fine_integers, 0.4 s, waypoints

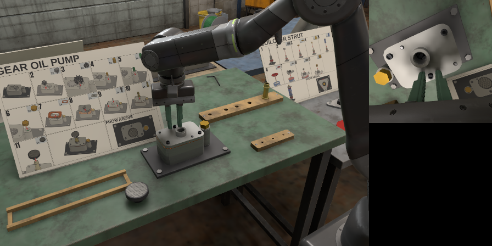R 538 266 930, 0 -1 -100, 36 93 -1, 17. Camera -122 593 1401, 74 -40 -54, -49 -87 -3
53816,26555,92973,-5804,-30872,81,1669

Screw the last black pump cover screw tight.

53827,26602,92961,5936,-30841,115,0
